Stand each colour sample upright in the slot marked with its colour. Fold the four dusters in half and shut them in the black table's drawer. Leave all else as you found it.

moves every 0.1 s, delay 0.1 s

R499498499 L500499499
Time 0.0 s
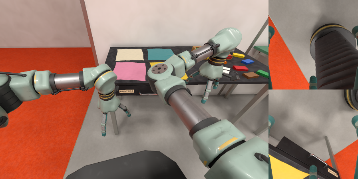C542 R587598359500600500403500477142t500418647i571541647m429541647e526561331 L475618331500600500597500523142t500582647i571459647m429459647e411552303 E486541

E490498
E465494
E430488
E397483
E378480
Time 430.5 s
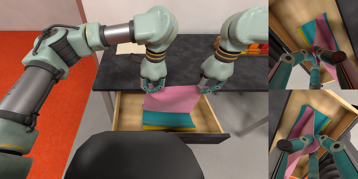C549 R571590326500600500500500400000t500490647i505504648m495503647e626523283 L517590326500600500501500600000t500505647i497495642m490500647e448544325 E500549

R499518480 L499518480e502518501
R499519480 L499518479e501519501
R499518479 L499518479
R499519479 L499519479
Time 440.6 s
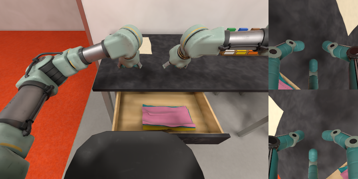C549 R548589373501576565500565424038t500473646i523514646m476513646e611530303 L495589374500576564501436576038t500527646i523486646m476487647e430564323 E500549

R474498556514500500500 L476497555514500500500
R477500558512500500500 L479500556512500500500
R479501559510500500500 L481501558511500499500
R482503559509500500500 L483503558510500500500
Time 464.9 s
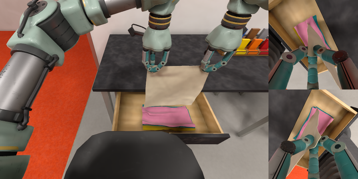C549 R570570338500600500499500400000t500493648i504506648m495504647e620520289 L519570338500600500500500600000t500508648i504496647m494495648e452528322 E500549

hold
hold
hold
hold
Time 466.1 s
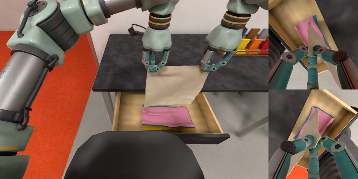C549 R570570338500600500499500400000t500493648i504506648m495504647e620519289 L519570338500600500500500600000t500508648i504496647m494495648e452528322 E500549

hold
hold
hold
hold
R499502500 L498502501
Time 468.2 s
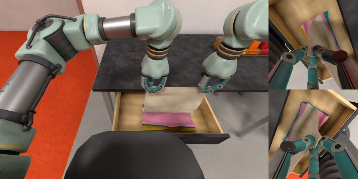C549 R570586324500600500499500400000t500493648i504506648m495504647e627529284 L518586324500600500500500600000t500508648i504496647m494495648e449538324 E500549

R500516481 L499517481e501517502
R499516481 L499516481
R499516481 L499516481
R499516481 L499516481
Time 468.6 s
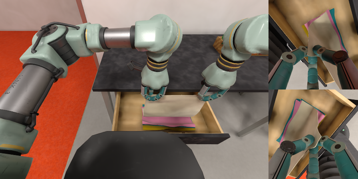C549 R570592318500600500499500400000t500493648i504506648m495504647e630532282 L518592319500600500500500600000t500508648i504496647m494495648e449542325 E500549

R499516481 L499516481
R499515482 L499516481
R499515482 L499516482
R499513484 L499514484
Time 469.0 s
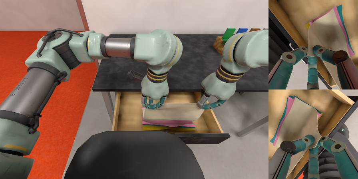C549 R569597312500600500499500400000t500493648i504506648m495504647e632535281 L518597313500600500500500600000t500508648i504496647m494495648e449545325 E500549

R499512485 L499512486
R499509489 L499509489
R499507491 L499507491
hold
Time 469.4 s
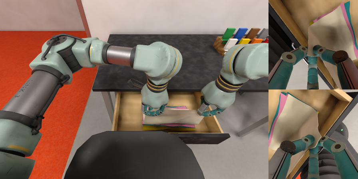C549 R569602308500600500499499400000t500493648i504506648m495504647e633538279 L518602308500600500500500600000t500508648i504496647m494495648e450548325 E500549

L499501496
R499499498
hold
hold
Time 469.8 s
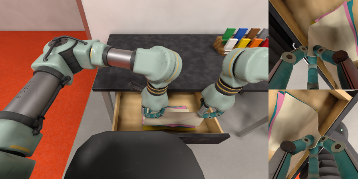C549 R569603307500600500499500400000t500493648i504506648m495504647e633538279 L518603307500600500500500600000t500508648i504496647m494495648e450549325 E500549

hold
hold
hold
L498499500
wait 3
R500502496 L499502496
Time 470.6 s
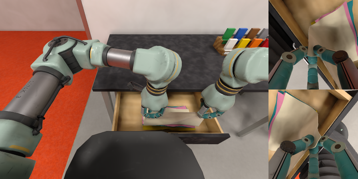C549 R569603307500600499499499400000t500493648i504506648m495504647e633538279 L518603307500600500500500600000t500508648i504496647m494495648e450549325 E500549

R500506494 L499506494501501500500
R501512495501500499500 L499511495
R500515500 L500514500
R500515507 L499515508e498519500
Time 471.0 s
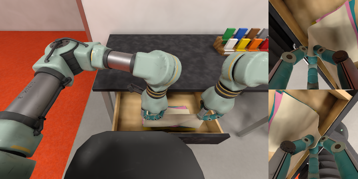C549 R570606306500600500499500400000t500493648i504506648m495504647e634540279 L518606306500600500501500600000t500508648i504496647m494495648e451550325 E500549

R500513514 L499513514e497521499
R500512518 L499512519
R500510520 L499510520
R500513519 L499513519
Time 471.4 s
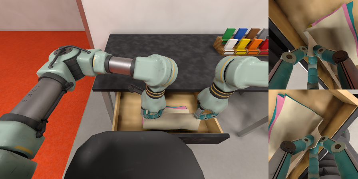C549 R570611310501600500499500400000t500493648i504506648m495504647e633543281 L518611311500600500501500600000t500508648i504496647m494495648e450557325 E500549

R500514517 L499515517
R500515516 L499515516
R500516516 L499516516
R500516515 L499517515
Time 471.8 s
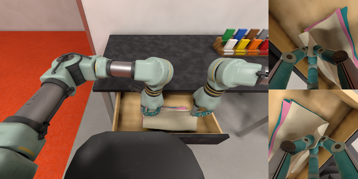C549 R570616316501600500499500400000t500493648i504506648m495504647e631546284 L518616317500600500501500600000t500508648i504496647m494495648e449563324 E500549

R500516515 L499517515
R500517514 L499518513
R500518513 L499518513
R500519511 L499519511
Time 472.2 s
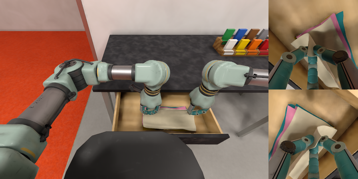C549 R570622321501600500499500400000t500493648i504506648m495504647e630549286 L518622322500600500501500600000t500508648i504496647m494495648e448568324 E500549

R500520510t500530479 L499519511e501523496
R500519509 L499520509
R500519509 L499519508
R499516507 L499516507
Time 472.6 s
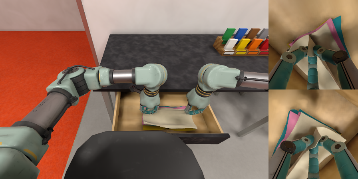C549 R570628325501600500499500400000t500493648i504506648m495504647e628553288 L518628325500600500501500600000t500508648i504496647m494495648e448574322 E500549

R499514505 L499513505
R499511503 L499511503
R500507502 L500507501
R500504501 L499504500
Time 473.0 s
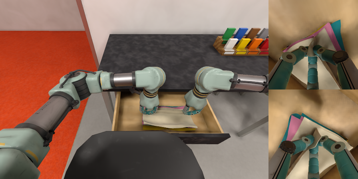C549 R570633327501600500499500400000t500493648i504506648m495504647e627556290 L518633327500600500501500600000t500508648i504496647m494495648e448578321 E500549

L499501500
hold
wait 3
R499498499500499500500t500526482i473481474m527483476 Lt500474483i472518475m530519474
R499498499500499501500t500511491i488490488m512492489 L499499499500499500500t500489491i488509488m514510487
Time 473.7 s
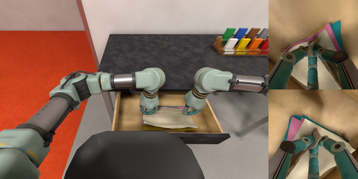C549 R570634327501600500499500400000t500493648i504506648m495504647e627557290 L518634328500600500501500600000t500508648i504496647m494495648e448579321 E500549

Rt500492497i507501497m493502498 L499498500t500507497i508498497m495498496
R500498500t500486498i515505499m486507500 Lt500513499i515493500m488494499
R500497501t500485499i516507500m485508501 L499497501t500514500i517492501m486493500
R499497502i512506501m488507502 L500497501
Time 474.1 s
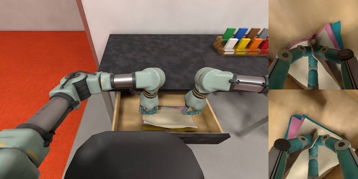C549 R570634327500600500500500400006t500487646i509506645m491505644e627557289 L518634328500600500500500600007t500513645i508495644m491494645e448579321 E500549

R499496503t500496500i505503501m495503501 L500497503t500503500i505497500m495497500
R499497504t500500501i501500501m499501501 L500497504i501500500m499499500
R499497506i499500501 L499497506
R499497507 L499497507
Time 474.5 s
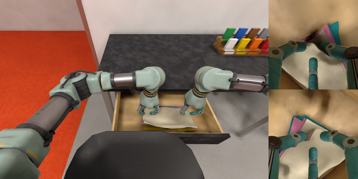C549 R570633328500600500500500400030t500477646i520512646m480511646e627557290 L518633329500600500500500600030t500523646i520488646m480489646e449579321 E500549

R499497508t500501500 L499497508i499500500
R499497509 L499497509
R499496509 L499496508
R499494508 L499494508
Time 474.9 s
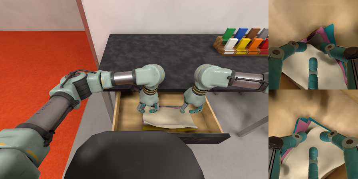C549 R570633331500600500500500400029t500478647i519511647m480511647e626556291 L518633332500600500500500600029t500522646i519489646m481489646e449578321 E500549

R499490505 L499491505
R499486503 L500486503
R499479500 L500479500
R499471497 L499471498
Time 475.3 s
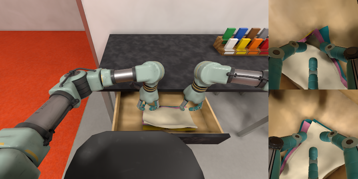C549 R570631333500600500500500400028t500478647i519511647m480511647e625555292 L518631334500600500500500600028t500522646i519489646m481489646e449577321 E500549

R500463495e502477498 L499463495e501474506
R499457494 L499458494
R500454493 L499454493
R499454493 L499454493
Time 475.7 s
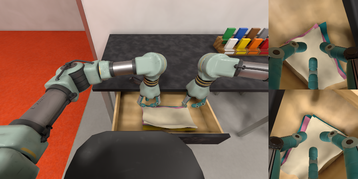C549 R570621333500600501500501400028t500478647i519511647m480511647e626549291 L518620333500600500500500600028t500522646i519489646m481489646e449569323 E500549

R499457493 L499456493
R499461494 L499461494
R499468495 L499468495
R499474497 L499474496
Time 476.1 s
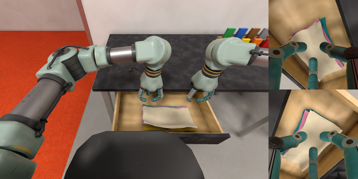C549 R570607331500600501500501400028t500478647i519511647m480511647e627541289 L518606331500600500500500600028t500522646i519489646m481489646e449556325 E500549

R499483498
L499491499
hold
hold
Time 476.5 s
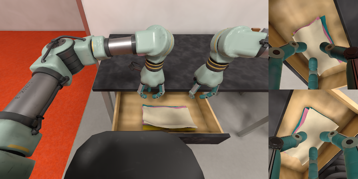C549 R570600330500600500500500400028t500478647i519511647m480511647e627537288 L518600331500600500500500600028t500522646i519489646m481489646e449550325 E500549

hold
hold
B497500500
B488500500
B474500500
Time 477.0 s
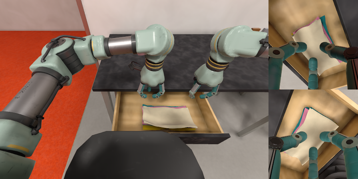C549 R570600330500600500500500400028t500478647i519511647m480511647e627537288 L518600331500600500500500600028t500522646i519489646m481489646e449550325 E500549

B460500500
B449500500
B440500500
L499499499500500500500 B434500501
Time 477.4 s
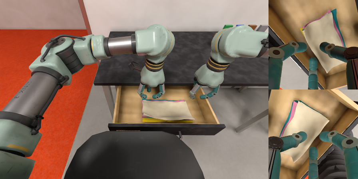C549 R570600329500600500500500400028t500478647i519511647m480511647e627537286 L518600329500600500500500600028t500522646i519489646m481489646e449550324 E500549

B431500501
B433500500
B437500500
L500499500 B444500500
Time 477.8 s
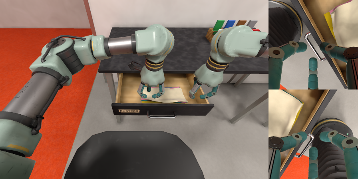C549 R570600330500600500500500400028t500478647i519511647m480511647e627537288 L518600331500600500500500600028t500522646i519489646m481489646e449550325 E500549

B453500500
B465500500
B479500500
hold
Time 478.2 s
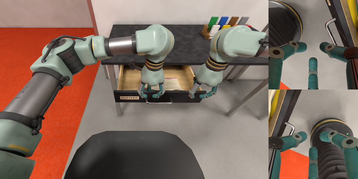C549 R570600331500600501500501400028t500478647i519511647m480511647e627537290 L518600332500600500500500600028t500522646i519489646m481489646e449551327 E500549

hold
hold
hold
hold
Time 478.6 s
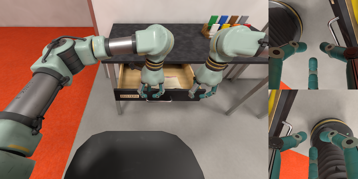C549 R570601331500600500500500400028t500478647i519511647m480511647e627537288 L518601331500600500500500600028t500522646i519489646m481489646e449550324 E500549

hold
hold
hold
R499503501503500500500t500503500i498498500m502498500
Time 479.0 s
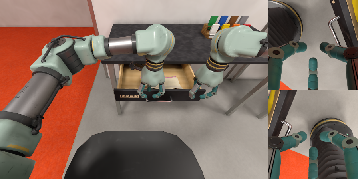C549 R570600330500600500500500400028t500478647i519511647m480511647e627537288 L518600331500600500500500600028t500522646i519489646m481489646e449550325 E500549

R499507502508500500500t500506500i496497500m505497500
R499513503514500500500i495497500 L499498498
R499518504519500500500t500506500i495497500m505497500
R498521506521500500500t500506500i495497500m505497500
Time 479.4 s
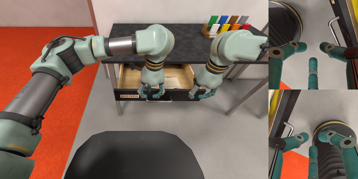C549 R570602331500600507500507400020t500483647i516509647m484509647e628539287 L518600331500600500500500600028t500522646i519489646m481489646e449550325 E500549

R498522507522500500500t500506500i495497500m505497500
R498522508523500500500t500506500i495497500m505497500
R498522507523500500500t500506500i495497500m505497500
R497522507523500500500t500506500i495497500m505497500
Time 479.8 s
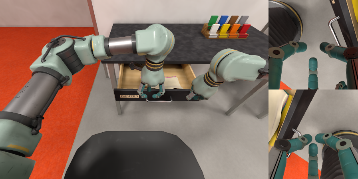C549 R570610334500595530500530405008t500490647i511506647m489506647e631547283 L518600331500600500500500600028t500522646i519489646m481489646e449550325 E500549

R497522507523501500500i495497500m505497500
R497522508523500500500t500502499i497498499m503499499
R497522508523500500500t500506497i493496496m507496496
R497522508523500500500i493496496
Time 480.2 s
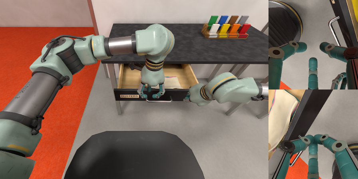C549 R570617338500585553500553415000t500493648i507504648m492504648e633556280 L518600331500600500500500600028t500522646i519489646m481489646e449550325 E500549

R497522508523500500500
R497521508524500500500
R497521508523500500500
R498519511521500500500
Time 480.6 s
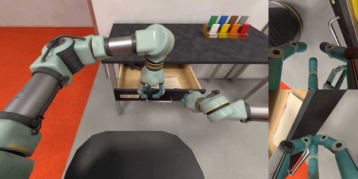C549 R569625341500569573500573431000t500494647i507504647m493504647e633567278 L518600331500600500500500600028t500522646i519489646m481489646e449550325 E500549

R498516513519500500500
R498511514515499500500
R498507512510499500500
R498503508506499499500
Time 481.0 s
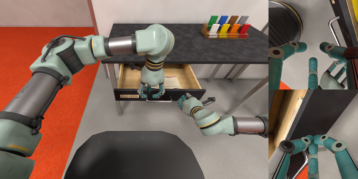C549 R569631346500551586499586449000t500494647i507504647m493504647e632577277 L518600331500600500500500600028t500522646i519489646m481489646e449550325 E500549

Ri494497497m505497497
hold
R500498500i495497497
Rt500504498
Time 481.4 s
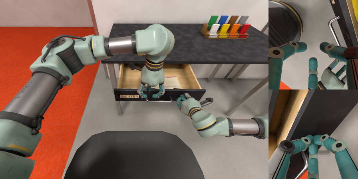C549 R568632348500547588500588453000t500494647i506505647m493505647e631579277 L518600331500600500500500600028t500522646i519489646m481489646e449550325 E500549

hold
R500498502500501500500
R500498505500501501500
R500497510m505497497
R499497513e496495509
R499498518
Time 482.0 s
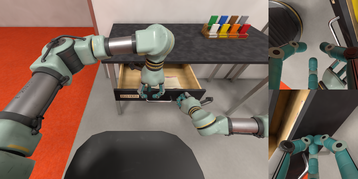C549 R569631349500547588499588453000t500494647i507505647m493505647e631578278 L518600331500600500500500600028t500522646i519489646m481489646e449550325 E500549

R499499525t500511493i484490489m516490489
R500500534t500518487i474484478m526484478
R500500540t500521484i470481472m530481473
R500500544
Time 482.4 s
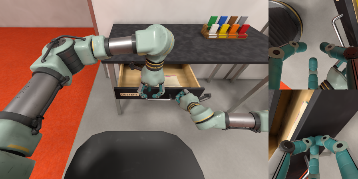C549 R569631356500547588499588453000t500498644i505507647m494506646e629577282 L518600331500600500500500600028t500522646i519489646m481489646e449550326 E500549

R500500546
R499500547t500521486i471480474m529481474
R499500547
R499499547e482495524
